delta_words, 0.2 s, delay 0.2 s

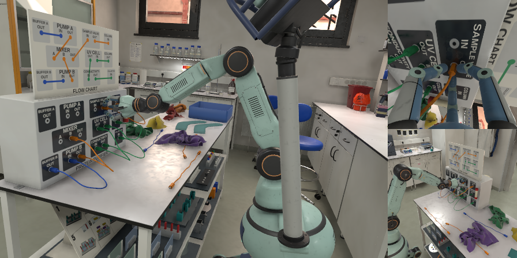R -357 222 1085, -90 21 37, 1 -85 52, 20, tips 0 -19 146, 15 9 146, -15 9 146. Base. Camera 455, 2 25 97, 100 -8 0

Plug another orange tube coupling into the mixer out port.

R right 9 up 9 near 3 tipaway 0 open 12t500495500i506503501m494503500 B500500500
